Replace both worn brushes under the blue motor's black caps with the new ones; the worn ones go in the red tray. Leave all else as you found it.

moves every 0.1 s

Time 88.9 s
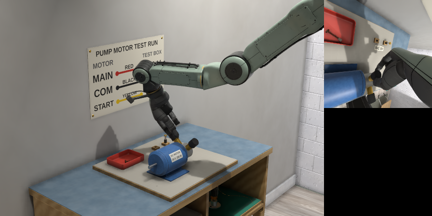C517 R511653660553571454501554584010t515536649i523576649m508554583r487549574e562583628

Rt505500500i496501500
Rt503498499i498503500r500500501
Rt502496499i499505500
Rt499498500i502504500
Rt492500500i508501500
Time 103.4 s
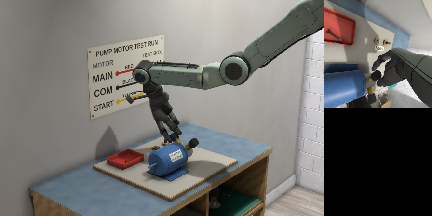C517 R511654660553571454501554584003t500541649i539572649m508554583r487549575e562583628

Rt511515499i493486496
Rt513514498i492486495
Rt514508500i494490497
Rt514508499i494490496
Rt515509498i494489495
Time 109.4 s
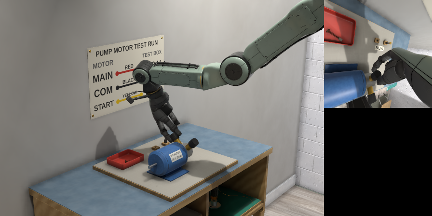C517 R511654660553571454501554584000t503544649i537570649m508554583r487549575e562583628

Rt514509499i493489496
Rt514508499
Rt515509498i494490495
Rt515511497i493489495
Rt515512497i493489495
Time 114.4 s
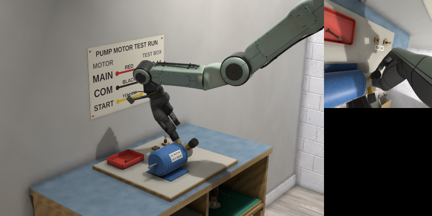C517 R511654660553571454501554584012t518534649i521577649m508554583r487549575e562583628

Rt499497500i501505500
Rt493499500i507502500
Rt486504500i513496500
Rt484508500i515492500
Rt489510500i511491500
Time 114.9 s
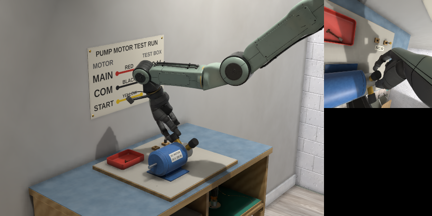C517 R511654660553571454501554584009t502537649i537576650m508554583r487549575e562583628

Rt498511500i502491499
Rt508514499i495487497
Rt513515498i492485495
Rt514509499i493489496
Rt514508499
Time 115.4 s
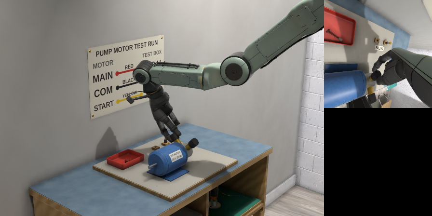C517 R511654660553571454501554584000t505543649i535571649m508554583r487549575e562583628

Rt514509499i493489496
Rt514510497i494489495
Rt515512497i493489495
Rt515513496i494488495
Rt514515495i494487495
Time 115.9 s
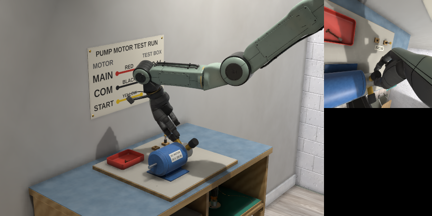C517 R511654660553571454501554584009t513536650i527575650m508554583r487549575e562583628

Rt512516495i495486495
Rt511517495
Rt503500499i497502499
Rt501497499i499505500
Rt500497499i500505500
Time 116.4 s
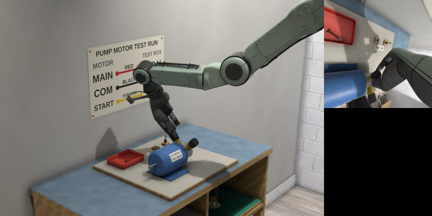C517 R511654659553571454501554584014t518533649i521579649m508554583r487549575e562583628

Rt496498500i505503500
Rt489502500i511499500
Rt484507500i515494500
Rt485509500i513491500
Rt494510500i506491499
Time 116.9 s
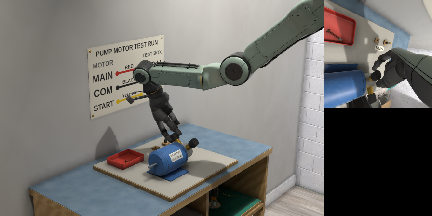C517 R511654660553571454501554584007t500538649i538574649m508554583r487549575e562583628

Rt505512499i497488498
Rt512515498i492486496
Rt515509500
hold
Rt514509499i494490496
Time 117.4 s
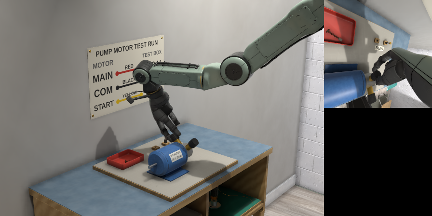C517 R511654660553571454501554584002t505542650i535571649m508554583r487549575e562583628

Rt514511497i493489495
R500501499t515511496i493489495
Rt515513496i493488495
Rt515514496i494488495
Rt514516495i495487495
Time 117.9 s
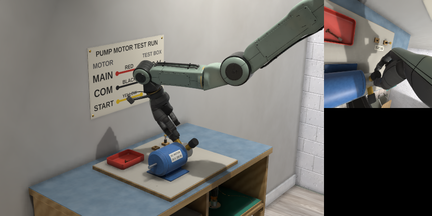C517 R511654660553571454501554584010t513536649i525576649m508554583r487549575e562583628

Ri496486495
Rt504500499i496501500
Rt503498499i499504500
Rt502496500i500506500
Rt500498500i503504500
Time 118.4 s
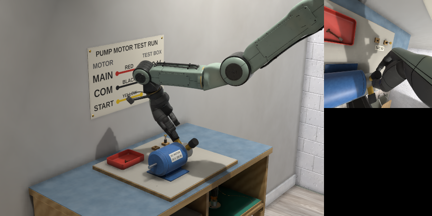C517 R511654659553571454501554584017t518532649i521581649m508554583r487549575e562583628

Rt492500500i508500500
Rt486505500i514495500
Rt484509500i514492500
Rt490510500i509491500
Rt501511499i501490498
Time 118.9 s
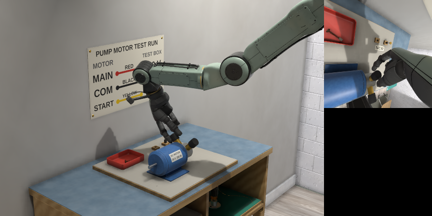C517 R511654659553571454501554584004t500540649i539573649m508554583r487549575e562583628

Rt510514499i494487497
Rt513515498i492486495
Rt514509500i493489497
Rt514509499i494490496
Rt515509498i494489495
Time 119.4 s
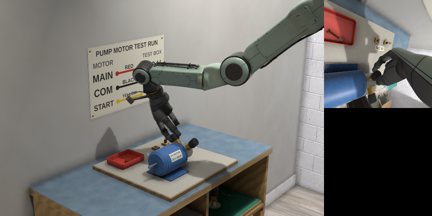C517 R511654659553571454501554584002t505542649i534571650m508554583r487549575e562583628

Rt515510497i493489495
Rt516511497i493489495
Rt516513496i493489495
Rt517513496i494488495
Rt517514496i495487495
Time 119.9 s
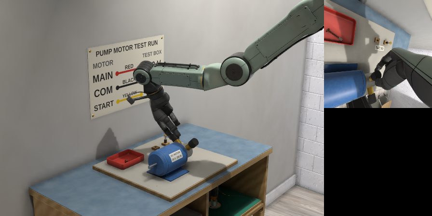C517 R511654660553571454500554584007t509538648i525575649m508554583r487549575e563583628

hold
Rt510497501i497503500
Rt509495500i498506500
Rt507495500i500506500
Rt497498500i505503500
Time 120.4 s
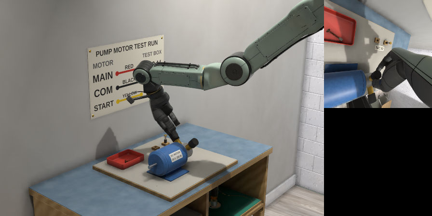C517 R511654659553571454501554584017t517532648i521581649m508554583r487549575e562583628

Rt488502500i512498500
Rt484507500i515493500
Rt487509500i513491500
Rt496511500i504491499
Rt507513499i496488497
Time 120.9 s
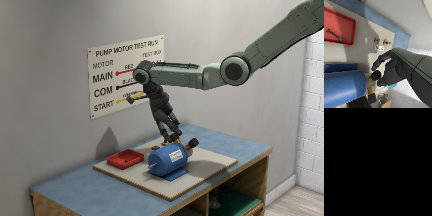C517 R511654659553571454501554584001t501542649i538571649m508554583r487549575e562583628

Rt513516499i492485496
Rt514509500i493489497
Rt514508500
Rt515509499i494490496
Rt515509497i493490495
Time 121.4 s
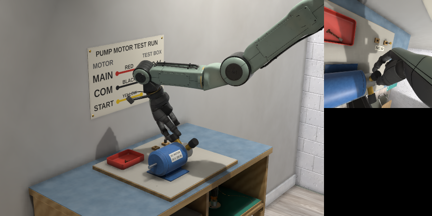C517 R511654660553571454501554584001t504542649i534571650m508554583r487549575e562583628

Rt517510497i493489495
Rt517511496i493489495
Rt518512496i494488495
Rt518513496i494488495
hold
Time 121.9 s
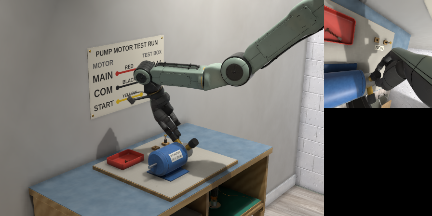C517 R512654660553571454501554584006t508539647i523575649m508554583r487549575e563584628

Rt511496501i496503500
Rt509493501i498506500
Rt508492501i499507500
Rt500497500i503504500
Rt491501500i510500500
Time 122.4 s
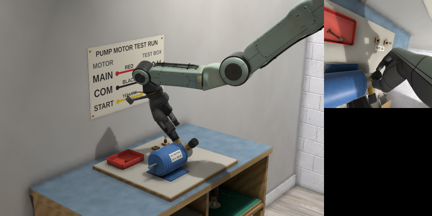C517 R511654659553571454501554584017t516531648i523582649m508554583r487549575e562583628

Rt485506500i515494500
Rt485509500i514491500
Rt492510500i507491500
Rt503512500i499490499
Rt511514499i493486496
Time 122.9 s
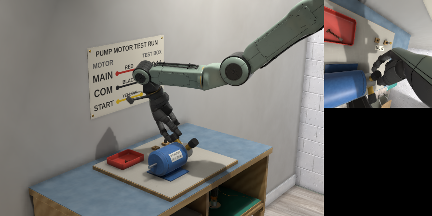C517 R511654659553571454501554584000t502544649i537570649m508554583r487549575e562583628

Rt513514498i492486495
Rt514509499i494490496
Rt514508499i494490496
Rt515508499i494490496
Rt516509498i493489495
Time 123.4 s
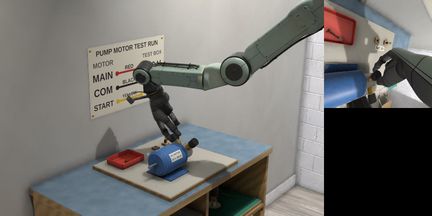C517 R511654660553571454501554584001t504543648i533572649m508554583r487549575e562583628

Rt517510497i493489495
Rt517511497i493488495
Rt518511497i494488495
Rt518512496i496487495
Ri498487496
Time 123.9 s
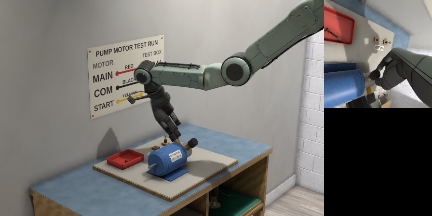C517 R512654660553571454501554584003t509542647i523574649m508554583r487549575e563584628

Rt509492502i498505501
Rt506488502i500509501
Rt503489502i501509501
R499501499t495496500i507503500
Rt487503500i513497500
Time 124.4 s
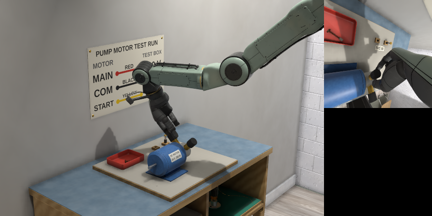C517 R511654659553571454501554584017t514532649i526581649m508554583r487549575e562583628

Rt484508500i515492500
Rt489510500i510491500
Rt499511500i502490499
Rt508514499i494486496
Rt512515498i491483494
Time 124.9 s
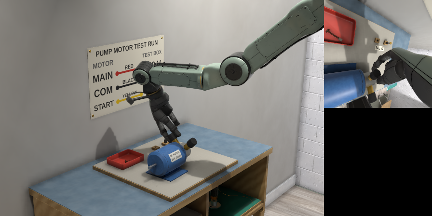C517 R511654660553571454501554584000t505547649i537572650m508554583r487549575e562583628

Rt512507500i492487496
Rt511505500
Rt511505499i494487495
Rt511506499i494487495
Rt512506498
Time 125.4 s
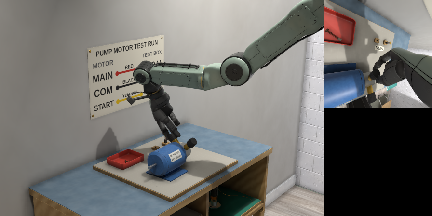C517 R511654660553571454501554584000t508546648i533574650m508554583r487549575e563583628

Ri494487495
Rt512506498
Rt512506498i495488495
hold
Rt502491502i499503500
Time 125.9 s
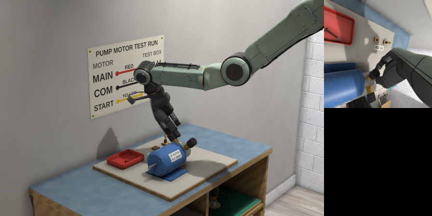C517 R512654660553571454501554584000t510546647i527574649m508554583r487549575e563583628

Rt500488502i501506500
Rt500488502i502506500
Rt497495500i504502500
Rt494501500i507498500
Rt491505500i509494500
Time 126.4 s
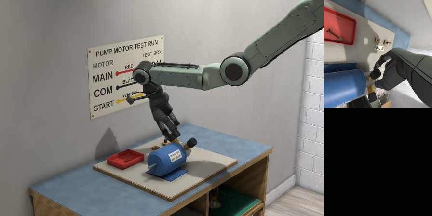C517 R511654659553571454501554584012t506535649i534578649m508554583r487549575e562583628

Rt491507500i507493500
Rt498508500i502493499
Rt506511499i495489497
Rt513514499i492485496
Rt514508500i492486496
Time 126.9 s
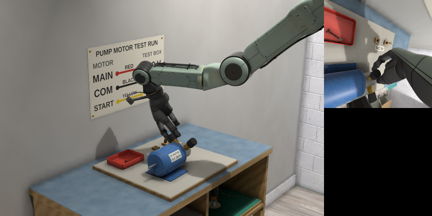C517 R511654660553571454501554584000t505547649i537572649m508554583r487549575e562583628

hold
hold
Rt511506499i494487495
hold
Ri494487495
Rt511506499i494487495
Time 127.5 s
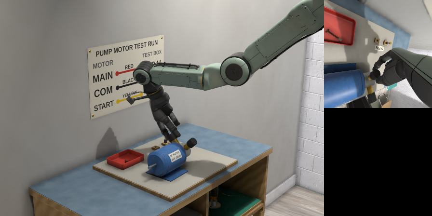C517 R511654660553571454501554584000t507546649i534573650m508554583r487549575e563583628

Rt511507498
Ri496488495
Rt499494500i500500499
Rt497492501i502502500
Rt496491501i503503500
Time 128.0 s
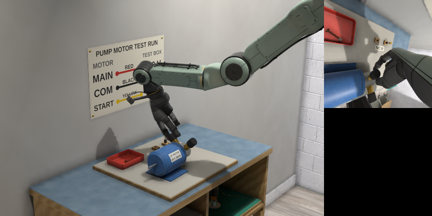C517 R511654660553571454501554584006t507540648i533577650m508554583r487549575e562583628

Rt496495501
Rt496499500i503499499
Rt496502500i504496500
Rt496504500i504495500
Rt498505500i501495500
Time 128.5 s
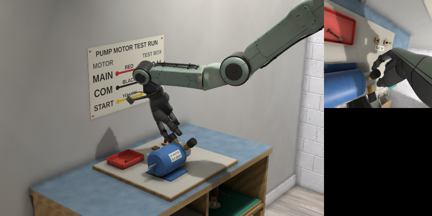C517 R511654659553571454501554584006t500540649i540574650m508554583r487549575e562583628

Rt505508500i497492498
Rt511512499i493486496
Rt513514498i491483494
Rt511506500i492487496
hold
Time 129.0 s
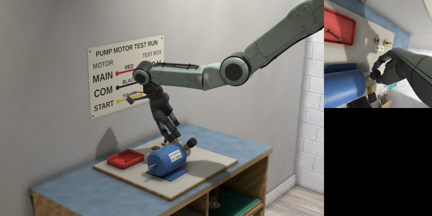C517 R511654660553571454501554584000t506547649i536573650m508554583r487549575e562583628

Ri494487496
hold
Rt511506499
Ri495487495
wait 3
Rt506508499
Rt500501500i499494498
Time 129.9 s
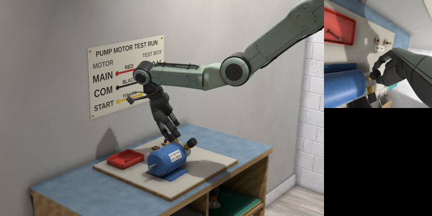C517 R511654660553571454501554584000t506546648i536573650m508554583r487549575e562583628

Rt495494500i503500499
Rt496492500i502502499
Rt501490501i496505500
Rt509491501i489507500
Rt514493500i485506500
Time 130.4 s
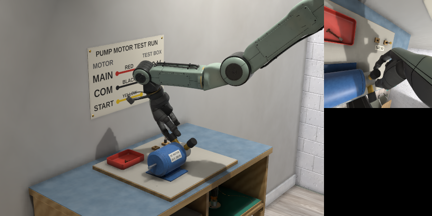C517 R511654659553571454501554584014t509535649i530580649m508554583r487549575e562583628

Rt499500500i501500500
Rt501500500i499500501m500499502r500500501
Rt507497500i494500501m499499506r500499505
hold
Rt506500500i495498500
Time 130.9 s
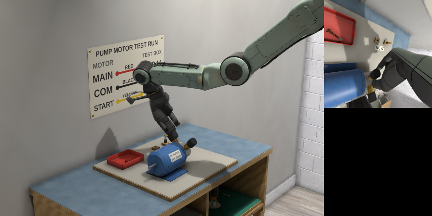C517 R511654659553571454501554584017t517531649i522582651m508553589r487548579e562583628

Rt502498499i498501499m500500501
Rt501496499i499503499
Ri499504500
hold
hold
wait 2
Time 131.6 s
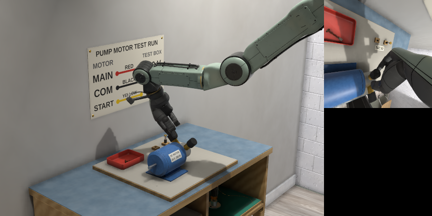C517 R511654659553571454501554584022t519527648i520585650m508553589r487548580e562583628

R495492505
R489484510
R486481513
R487483512
R492489507
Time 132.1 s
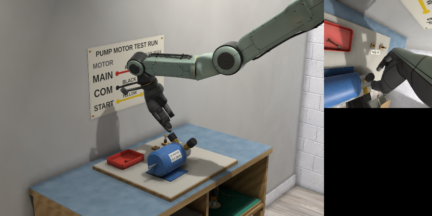C517 R505646665553571454501554584022t519527648i520585650m508553589r487548580e556575632

hold
hold
hold
R494500500500498500500
R489500500499496499500
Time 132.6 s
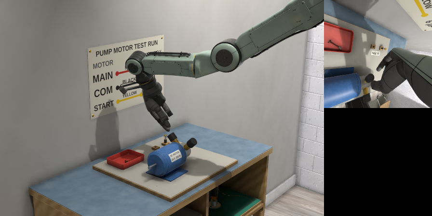C517 R504646665554571455499554584022t519527648i520585650m508553589r487548580e555573632

R492499500
R498499500500499500500
R500500500
hold
hold
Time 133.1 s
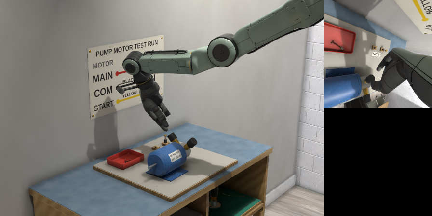C517 R502646664556570456498555584023t519527648i520585650m508553589r487548580e552569633

R505506496
R509512492
R512514490
R511512491500500501500
R509512493
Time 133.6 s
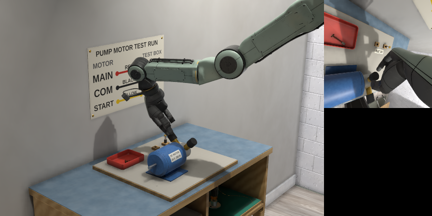C517 R507652661555571456497554584023t519527648i520585650m508553589r487548580e558578629

R507509495
R503505497
hold
hold
hold
Rt500503501i500495500
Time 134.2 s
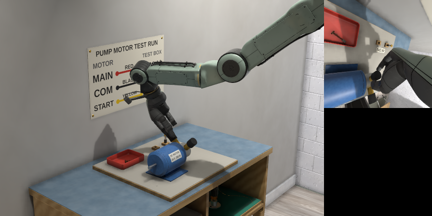C517 R508654660555571456498554584022t519527648i520585650m508553589r487548580e560580628

Rt500504501i500494500
Rt500505501i500494500
Rt500505500i501493500
Rt500506500i501494500
Rt500502499i500497499
Rt501507498i501492498m500500499r500500499
Rt501513496i502487496m500500496r500500496
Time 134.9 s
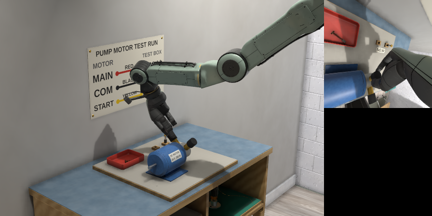C517 R508654660555571456498554584013t520533649i521578651m508553589r487548580e560580628

Rt501516496i502484495
Ri502484495m500500496r500500496
Rt501516496m500500496r500500497
Rm500500496r500500497
Rm500500496r500501497
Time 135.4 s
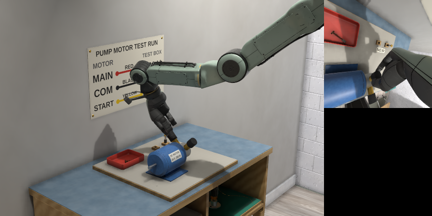C517 R508654660555571456497554584012t519534649i521576650m508553583r487549573e560580628

hold
Rt502516496m500500496r500501497
hold
Rm500500497r500501497
hold
